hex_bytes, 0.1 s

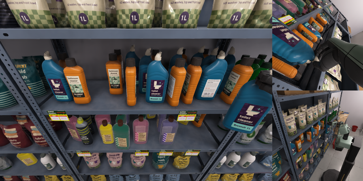R 441 147 322, 11 -3 99, -99 0 11, 17, tips 21 40 148, 31 80 150, 8 74 150, -13 51 67. Base. Head 0 31. Camera 1512, 0 52 85, 100 0 0

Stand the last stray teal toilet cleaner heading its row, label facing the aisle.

7AC8398877877FE807FA6800800800800800800800800800800800800800800800800800
